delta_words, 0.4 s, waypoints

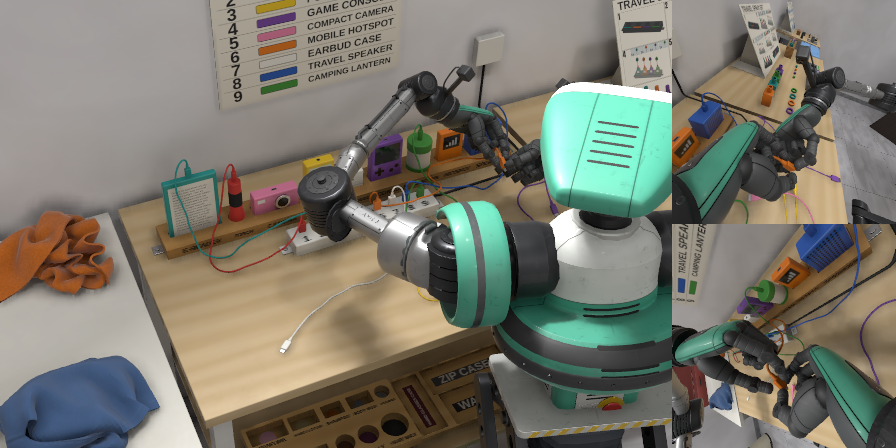R 336 1164 1441, -79 3 -61, -37 77 52, 2, tips 18 35 106, 19 58 108, 7 45 63, -11 43 56, -22 42 51. L 333 1147 1461, 49 63 -60, -63 -22 -74, 11, tips 15 -28 124, 15 -65 125, 6 -43 74, -10 -40 66, -21 -39 59. Base. Camera 1324, 0 67 74, 100 -1 0

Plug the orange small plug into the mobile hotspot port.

R right 0 close 2t501507496i501491496m500500500r500500500l500500500 L down 1 tipaway 7 cw 10 tipright 9t500500500i500500500m500500500r500501500l501500500
